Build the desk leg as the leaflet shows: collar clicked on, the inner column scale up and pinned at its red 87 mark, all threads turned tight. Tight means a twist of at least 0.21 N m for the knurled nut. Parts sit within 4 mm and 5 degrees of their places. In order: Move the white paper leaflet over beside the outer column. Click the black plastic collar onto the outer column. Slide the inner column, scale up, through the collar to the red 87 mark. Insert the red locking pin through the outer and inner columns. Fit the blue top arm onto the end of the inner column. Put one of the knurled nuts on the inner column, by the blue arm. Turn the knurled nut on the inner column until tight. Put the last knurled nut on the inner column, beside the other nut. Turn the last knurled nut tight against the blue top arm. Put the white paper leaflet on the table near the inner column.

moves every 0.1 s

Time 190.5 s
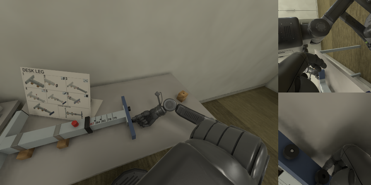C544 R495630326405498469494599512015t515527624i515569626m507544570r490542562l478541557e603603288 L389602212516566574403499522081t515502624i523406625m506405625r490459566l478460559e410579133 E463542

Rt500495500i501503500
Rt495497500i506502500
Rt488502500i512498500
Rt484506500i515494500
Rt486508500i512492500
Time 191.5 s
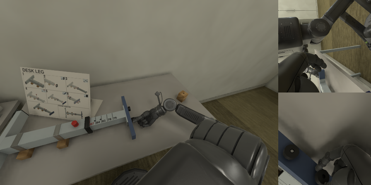C544 R495630326405498469494599511004t501534625i530561626m507544570r490542562l478541557e603603288 L389602212516566574403499522081t515502624i523406625m506405625r490459566l478460559e410579133 E463542

Rt508505500i494493498
Rt510505499i494493497
Rt511505498i493493497
Rt512505498i493493497
Rt512507498i493492497
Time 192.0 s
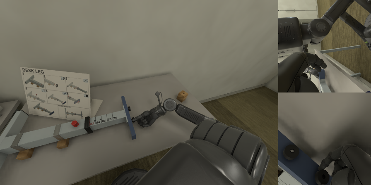C544 R495630326405498469494599512010t506530625i523566626m507544570r490542562l478541557e603603288 L389602212516566574403499522081t515502624i523406625m506405625r490459566l478460559e410579133 E463542

Rt511508498i494491497
Rt509509497i495490497
Rt504499500i496499500
Rt502496500i498502500
Rt501495500i500503500
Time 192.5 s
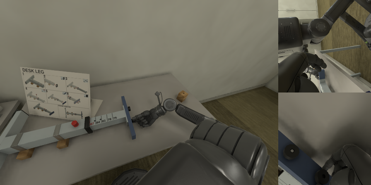C544 R495630326405498469494599512017t515526625i515570626m507544570r490542562l478541557e603603288 L389602212516566574403499522081t515502624i523406625m506405625r490459566l478460559e410579133 E463542

Rt497496499i503502499
Rt490500500i509500500
Rt485505500i514496500
Rt485508500i514493500
Rt492509500i508492500
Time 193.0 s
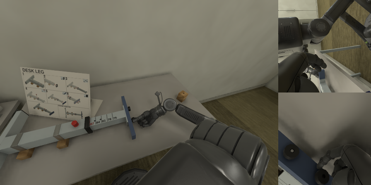C544 R495630326405498469494599511012t498528625i531566626m507544570r490542562l478541557e603603288 L389602212516566574403499522081t515502624i523406625m506405625r490459566l478460559e410579133 E463542

Rt501509500i501491499
Rt507511499i495489498
Rt509510499i494490497
Rt508505500i494492498
Rt509504500i495493498
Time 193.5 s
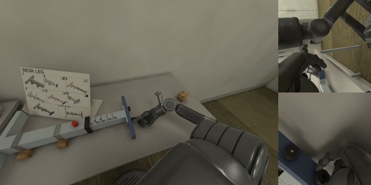C544 R495630326405498469494599511003t500535625i530561626m507544570r490542562l478541557e603603288 L389602212516566574403499522081t515502624i523406625m506405625r490459566l478460559e410579133 E463542

Rt509504499i494493497
Rt510505499i493493497
Rt511505498i493493497
Rt512506498i493492497
Rt511507498i493491497
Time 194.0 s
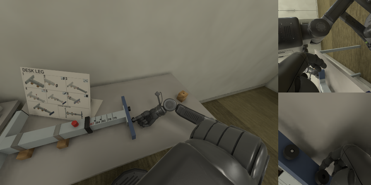C544 R495630326405498469494599512012t509529625i521566626m507544570r490542562l478541557e603603288 L389602212516566574403499522081t515502624i523406625m506405625r490459566l478460559e410579133 E463542

Rt510509497i494490497
hold
Rt503498500i498501500
Rt501495500i500504500
Rt499495500i501504500
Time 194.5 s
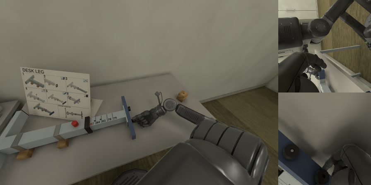C544 R495630326405498469494599512018t515525625i515570626m507544570r490542562l478541557e603603288 L389602212516566574403499522081t515502624i523406625m506405625r490459566l478460559e410579133 E463542

Rt494498500i507501500
Rt487503500i512497500
Rt484507500i515493500
Rt489509499i511492499
Rt497509500i504492499
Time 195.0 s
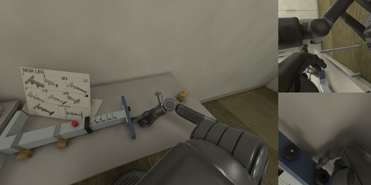C544 R495630326405498469494599511009t498531624i532564626m507544570r490542562l478541557e603603288 L389602212516566574403499522081t515502624i523406625m506405625r490459566l478460559e410579133 E463542

Rt505510499i497490498
R499500501t508510500i494489498
Rt508506500i494492498
Rt508505500i494493498
Rt509505499i494494497
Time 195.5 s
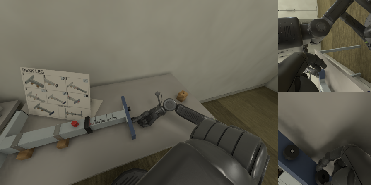C544 R495630326405498469494599512004t501534625i529561626m507544570r490542562l478541557e603603288 L389602212516566574403499522081t515502624i523406625m506405625r490459566l478460559e410579133 E463542

Rt510505499i493494497
Rt511505498i493494497
Rt512506498i493493497
Rt512507498i494492498
Rt510508498i494491498
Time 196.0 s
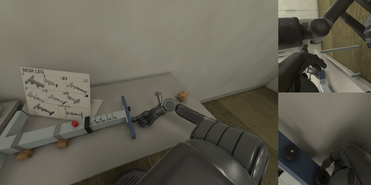C544 R495631326405498469494599512013t510528625i519567626m507544570r490542562l478541557e603603288 L389602212516566574403499522081t515502624i523406625m506405625r490459566l478460559e410579133 E463542

Rt509509497
Rt504499499i497500499
Rt502496500i499503500
Rt500496500i499504500
Rt496497500i504502500
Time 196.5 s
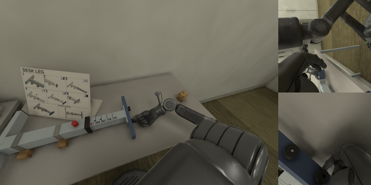C544 R495630326405498469494599512019t515524625i515571626m507544570r490542562l478541557e603603288 L389602212516566574403499522081t515502624i523406625m506405625r490459566l478460559e410579133 E463542

Rt489501500i510499500
Rt485505500i515494500
Rt486508500i514492500
Rt493509500i506492499
Rt502510499i499491498
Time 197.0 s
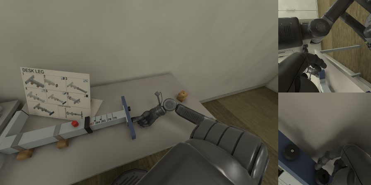C544 R495630326405498469494599511009t497530625i532563626m507544570r490542562l478541557e603603288 L389602212516566574403499522081t515502624i523406625m506405625r490459566l478460559e410579133 E463542

Rt508511499i494490497
Rt509507500i494492498
hold
Rt509504500i495493498
Rt509505499i494493498
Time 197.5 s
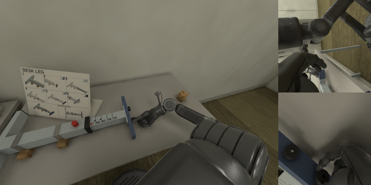C544 R495630326405498469494599512005t501534625i529562626m507544570r490542562l478541557e603603288 L389602212516566574403499522081t515502624i523406625m506405625r490459566l478460559e410579133 E463542

Rt510505498i493494497
Rt511505498i492493497
Rt512507498i493493497
Rt511508498i494491498
Rt510509497i496491497
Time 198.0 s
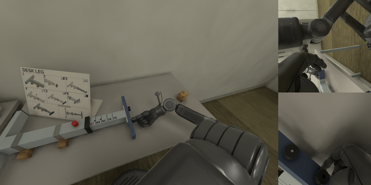C544 R495630326405498469494599512013t512528625i518567626m507544570r490542562l478541557e603603288 L389602212516566574403499522081t515502624i523406625m506405625r490459566l478460559e410579133 E463542

Rt504499500i496500500
Rt502497500i498502500
Rt501495500i499504500
Rt498496499i502503499
Rt492499500i508500500
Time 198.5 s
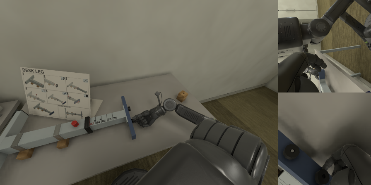C544 R495630326405498469494599512020t513523624i516571625m507544570r490542562l478541557e603603288 L389602212516566574403499522081t515502624i523406625m506405625r490459566l478460559e410579133 E463542

Rt486504500i514496500
Rt485508500i515493500
Rt490509500i509492500
Rt498509500i501492499
Rt506510499i495490498
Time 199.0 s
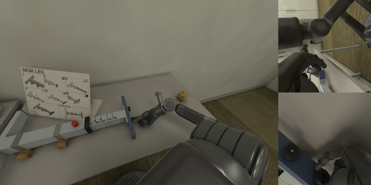C544 R495630326405498469494599511005t498533625i531561625m507544570r490542562l478541557e603603288 L389602212516566574403499522081t515502624i523406625m506405625r490459566l478460559e410579133 E463542

Rt509511499i494490497
Rt509506500i495492498
Rt509504500i495493498
Rt509504500i494493498
Rt510504498i494493497
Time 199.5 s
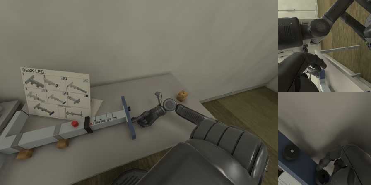C544 R495631326405498469494599512006t503532625i527563626m507544570r490542562l478541557e603603288 L389602212516566574403499522081t515502624i523406625m506405625r490459566l478460559e410579133 E463542

Rt511505498i493493497
Rt511506498i493493497
Rt511507498i493492497
Rt510509497i494491497
hold
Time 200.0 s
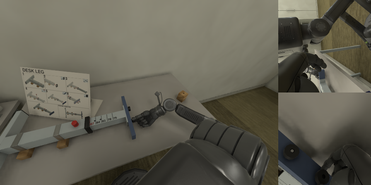C544 R495630326405498469494599512013t513528625i516567626m507544570r490542562l478541557e603603288 L389602212516566574403499522081t515502624i523406625m506405625r490459566l478460559e410579133 E463542

Rt503498500i497501500
Rt501495500i499504500
R500500501t500495500i500504500
Rt495497500i505502500
Rt488502500i511498500
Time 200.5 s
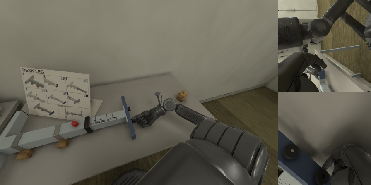C544 R495630326405498469494599512020t512523625i518571626m507544570r490542562l478541557e603603288 L389602212516566574403499522081t515502624i523406625m506405625r490459566l478460559e410579133 E463542

Rt484506500i515494500
Rt487508500i513492500
Rt495509500i505492499
Rt504510499i498490498
Rt509511499i494489497
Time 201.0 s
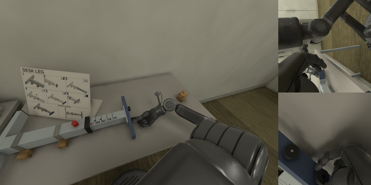C544 R495631326405498469494599511003t499535625i531561625m507544570r490542562l478541557e603603288 L389602212516566574403499522081t515502624i523406625m506405625r490459566l478460559e410579133 E463542

Rt509506500i494492498
hold
Rt509504500i495493498
Rt509505499i494493498
Rt511505498i493494497
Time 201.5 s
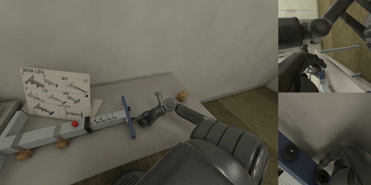C544 R495631326405498469494599512007t503532625i527563626m507544570r490542562l478541557e603603288 L389602212516566574403499522081t515502624i523406625m506405625r490459566l478460559e410579133 E463542

Rt511506498i492493497
Rt511507498i493492497
Rt510508497i494491497
R500499501t509509497i496491497
Rt504499500i496500500
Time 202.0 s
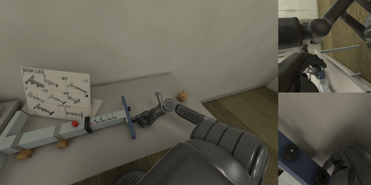C544 R495631326405498469494599512013t513528625i517567626m507544570r490542562l478541557e603603288 L389602212516566574403499522081t515502624i523406625m506405625r490459566l478460559e410579133 E463542

Rt502496500i498503500
Rt501495500i499504500
Rt497496500i503502500
Rt490500500i509500500
Rt485505500i514495500
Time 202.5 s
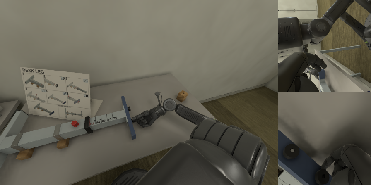C544 R495630326405498469494599511019t508524625i521570626m507544570r490542562l478541557e603603288 L389602212516566574403499522081t515502624i523406625m506405625r490459566l478460559e410579133 E463542

Rt485508500i514493500
Rt492509500i508492500
Rt501509500i501491499
Rt507511499i495490497
Rt509510499i494490497
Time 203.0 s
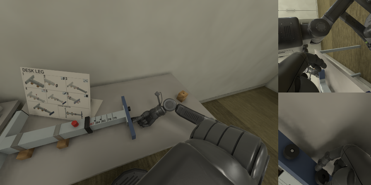C544 R495630326405498469494599511003t499534625i531561625m507544570r490542562l478541557e603603288 L389602212516566574403499522081t515502624i523406625m506405625r490459566l478460559e410579133 E463542

Rt508505500i494492498
Rt509504500i495493498
Rt510504499i494493497
Rt510505498i493493497
Rt511505498i493493497
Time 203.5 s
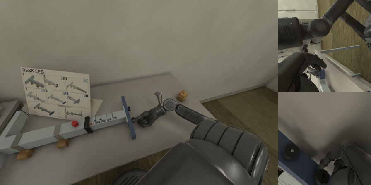C544 R495631326405498469494599512009t505531625i525565626m507544570r490542562l478541557e603603288 L389602212516566574403499522081t515502624i523406625m506405625r490459566l478460559e410579133 E463542

Rt511506498i493492497
Rt510508498i493491497
Rt509509497i494490497
Rt508509497
Rt502497500i498501500
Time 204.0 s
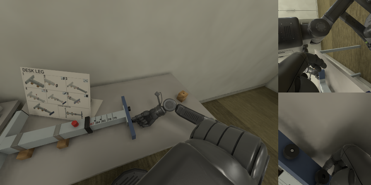C544 R495631326405498469494599512013t515528624i515567626m507544570r490542562l478541557e603603288 L389602212516566574403499522081t515502624i523406625m506405625r490459566l478460559e410579133 E463542

Rt501495500i500504500
Rt498495500i501504500
Rt493498500i506501500
Rt487502500i513497500
Rt484507500i515493500
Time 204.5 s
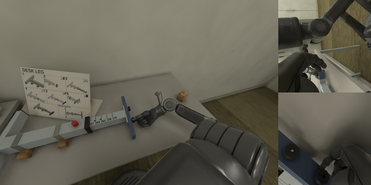C544 R495630326405498469494599511018t505524625i525569626m507544570r490542562l478541557e603603288 L389602212516566574403499522081t515502624i523406625m506405625r490459566l478460559e410579133 E463542

Rt489509500i511492500
Rt497509500i503492499
Rt505510499i497491498
Rt509511499i494489497
Rt508506500i494492498
